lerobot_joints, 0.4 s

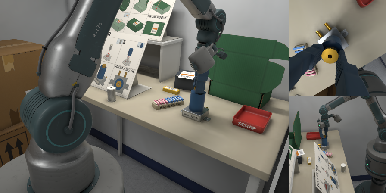R joints 13 24 99 1 58 -138, 551 -118 121, -1 1 -100, -83 -56 0, 33. Torso joints 117. Camera -201 -416 432, 74 54 -41, 60 -80 3
{"j1.pos": 13.0, "j2.pos": 23.5, "j3.pos": 99.0, "j4.pos": 0.6, "j5.pos": 58.2, "j6.pos": -137.7, "grip.pos": 36, "t1.pos": 116.6}

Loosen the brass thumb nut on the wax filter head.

{"j1.pos": 13.2, "j2.pos": 24.5, "j3.pos": 97.5, "j4.pos": -0.2, "j5.pos": 58.5, "j6.pos": -166.6, "grip.pos": 0, "t1.pos": 116.6}
